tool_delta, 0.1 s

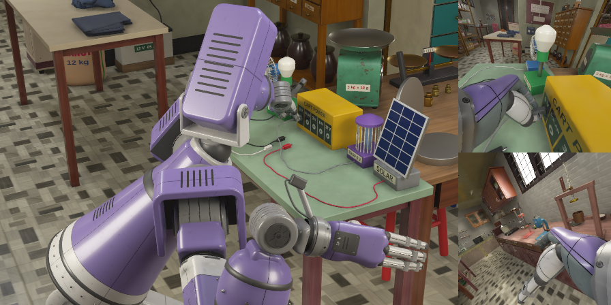R 254 700 1072, 61 49 63, 76 -12 -64, 96, tips 15 -12 123, 21 106 124, 4 106 125, -13 107 122. L 192 981 2259, 53 79 31, 51 0 -86, 1, tips 16 -36 124, 16 -61 126, 6 -45 62, -10 -44 56. Base. Camera 1030, -1 44 90, 100 3 0

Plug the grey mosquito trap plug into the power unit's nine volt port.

R500500500 L499499501500500500501t500500499i499498499m500500500r500500500 B500500500
